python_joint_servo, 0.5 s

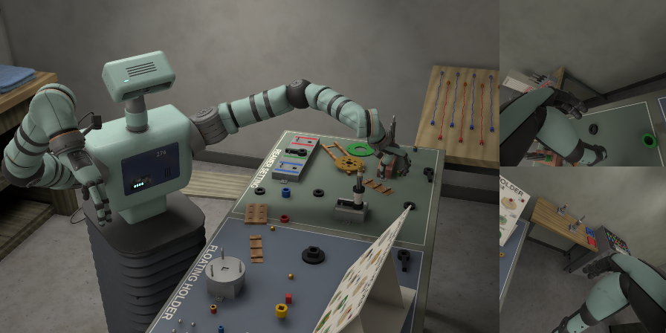R joints 120 63 -58 50 123 -122 56, 579 -330 1366, 0 0 -100, 100 0 0, 81, tips 13 -10 103, 18 89 104, 3 90 105. L joints 109 80 -102 68 108 -103 111, 558 547 1113, -8 3 -100, -32 -95 0, 52, tips 13 -7 104, 20 -72 105, 5 -72 105. Torso joints 247. Base. Camera 1499 -604 1952, -72 49 -49, 58 81 -3
right.servo_j([2.095, 1.099, -1.011, 0.881, 2.146, -2.138, 0.985])
right.gripper.move(0.081)
right.move_thumb(0.013, -0.010, 0.103)
right.move_index(0.018, 0.089, 0.104)
right.move_middle(0.003, 0.090, 0.105)
left.servo_j([1.905, 1.394, -1.787, 1.188, 1.879, -1.804, 1.930])
left.gripper.move(0.052)
left.move_thumb(0.013, -0.007, 0.104)
left.move_index(0.020, -0.072, 0.105)
left.move_middle(0.005, -0.072, 0.105)
torso.move(0.247)
base.move(0.000, 0.000, 0.000)

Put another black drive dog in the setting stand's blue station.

right.servo_j([2.096, 1.096, -1.012, 0.878, 2.144, -2.137, 0.983])
left.servo_j([1.905, 1.393, -1.786, 1.187, 1.878, -1.802, 1.929])
base.move(-0.004, 0.023, -0.160)
